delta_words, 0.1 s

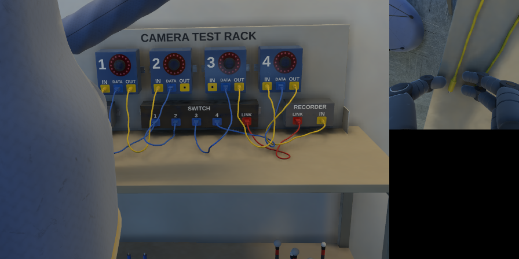R -291 487 1135, 16 99 6, -20 -3 98, 30, tips 0 -27 159, 15 25 160, -15 26 160. Camera 1294, -1 30 95, 100 3 0

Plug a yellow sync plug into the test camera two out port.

R down 4 tipaway 0 open 1t500500500i500500500m500499500
